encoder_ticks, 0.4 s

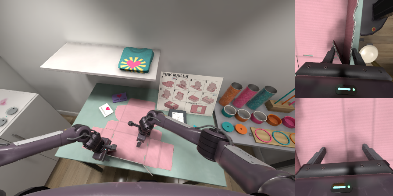R joints 41 3 -77 49 -49 -31 35, 441 55 16, 4 20 -98, 98 -21 0, 110. L joints 34 56 -82 94 -47 -20 12, 321 234 38, -4 -17 -99, -98 20 0, 50. Torso joints 930. Base. Camera 126 2 835, 62 1 -78, 2 -100 0
2517,2078,1173,2603,1489,1699,2447,110,2440,2685,1114,3118,1512,1815,2184,50,930,0,0,2048

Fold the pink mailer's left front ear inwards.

2510,2066,1162,2570,1512,1717,2424,110,2440,2681,1115,3119,1510,1813,2187,10,928,0,0,2048
